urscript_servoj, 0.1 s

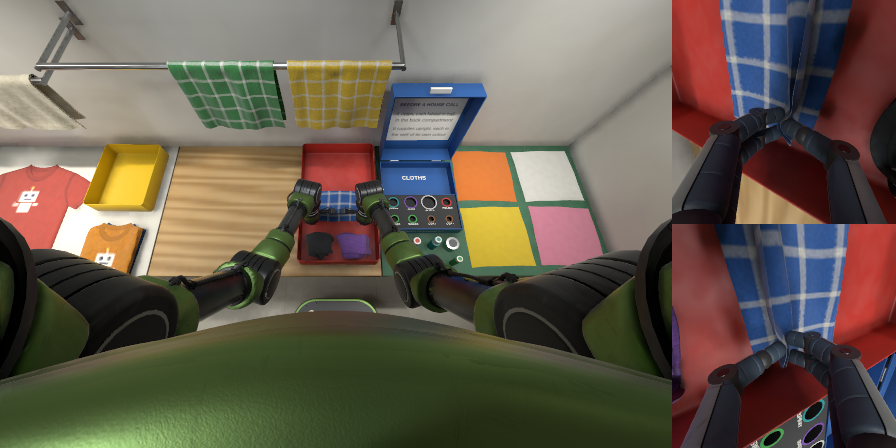R joints -16 11 60 4 -83 16, 523 -105 38, 46 -1 -89, 89 -1 46, 0, tips 0 -7 142, 12 10 145, -12 10 145. L joints -18 12 58 4 -83 17, 526 88 38, 45 -1 -89, -89 1 -45, 0, tips 0 6 142, 12 -7 144, -12 -8 144. Torso joints 816. Base. Head 0 69. Camera 90 0 1015, 36 0 -93, 0 -100 0
servoj([-0.2836, 0.1899, 1.0495, 0.0617, -1.4547, 0.2812]) # right
rq_move(255) # right
set_thumb([0.000, -0.007, 0.142]) # right
set_index([0.012, 0.010, 0.145]) # right
set_middle([-0.012, 0.010, 0.145]) # right
servoj([-0.3151, 0.2128, 1.0178, 0.0696, -1.4457, 0.2900]) # left
rq_move(255) # left
set_thumb([0.000, 0.006, 0.142]) # left
set_index([0.012, -0.007, 0.144]) # left
set_middle([-0.012, -0.008, 0.144]) # left
set_torso([0.816])
set_base([0.000, 0.000, 0.0000])
set_head([0.0005, 1.1990])

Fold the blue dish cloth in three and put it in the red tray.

servoj([-0.2889, 0.1708, 1.0594, 0.0538, -1.4159, 0.2827]) # right
set_thumb([0.000, 0.005, 0.136]) # right
set_index([0.012, 0.000, 0.140]) # right
set_middle([-0.012, 0.000, 0.140]) # right
servoj([-0.3193, 0.1937, 1.0266, 0.0613, -1.4058, 0.2946]) # left
set_thumb([0.000, -0.003, 0.137]) # left
set_index([0.012, 0.001, 0.141]) # left
set_middle([-0.012, 0.002, 0.140]) # left
set_head([0.0025, 1.1971])
